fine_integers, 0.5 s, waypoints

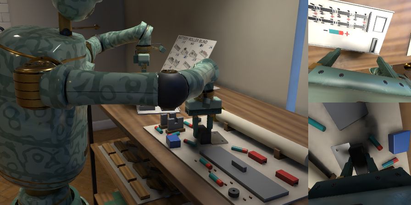R 556 -10 32, 0 0 -100, -99 -16 0, 36. L 361 382 128, 0 0 -100, 0 -100 0, 110. Base. Camera 370 -973 442, 2 95 -30, 100 -3 -1
55567,-1008,3152,23881,-20399,81,3568,36104,38153,12816,-31411,9,8,11000,0,0,0

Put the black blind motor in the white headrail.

55526,-1005,7129,23880,-20405,81,2450,36101,38149,12818,-31410,9,9,11000,0,0,0
